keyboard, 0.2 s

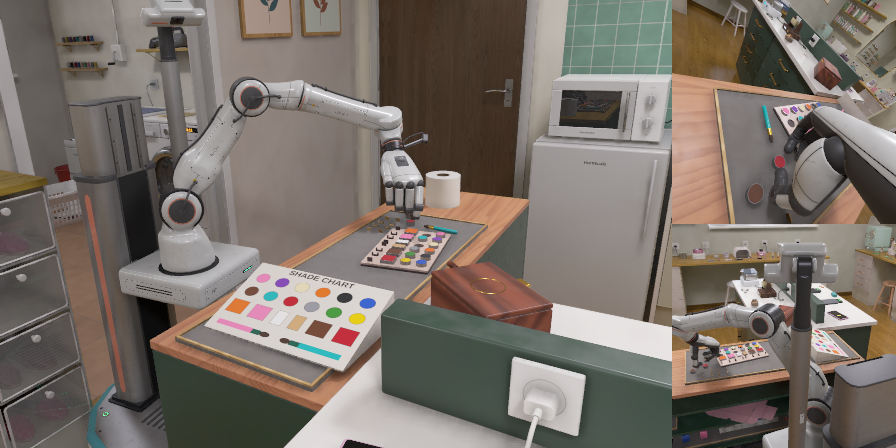R 194 506 1505, 0 100 0, 21 0 -98, 16, tips 24 40 155, 24 93 157, 9 62 105, -14 57 94, -30 55 84. Base. Camera 535, -1 33 95, 100 4 0

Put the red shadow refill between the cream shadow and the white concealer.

> f7 s2 x1
